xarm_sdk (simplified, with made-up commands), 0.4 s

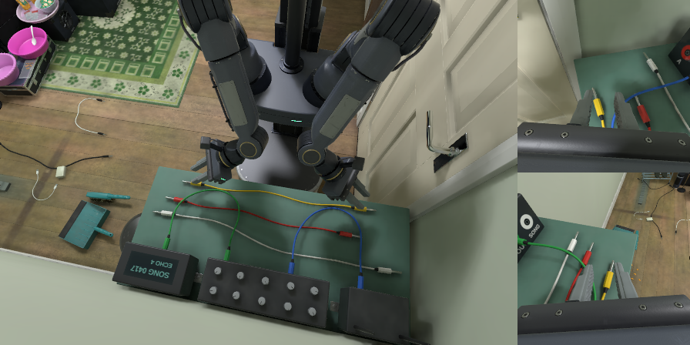R 477 -189 87, 29 -73 -62, -93 -38 0, 30. L 449 284 87, 23 75 -62, 96 -29 0, 30. Base. Camera 752 93 859, -38 -12 -92, -23 97 -4
right.set_servo_cartesian([477.3, -189.4, 86.9, 179.6, -51.9, -67.5])
right.set_gripper_position(229)
left.set_servo_cartesian([449.3, 284.2, 87.0, -179.9, -51.3, 72.9])
left.set_gripper_position(231)
base.move(0.0, 0.0, 0.0)

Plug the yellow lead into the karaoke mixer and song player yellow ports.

right.set_servo_cartesian([480.2, -223.3, 64.7, 180.2, -50.1, -72.5])
right.set_gripper_position(208)
left.set_servo_cartesian([448.5, 303.8, 58.4, -179.8, -51.3, 73.4])
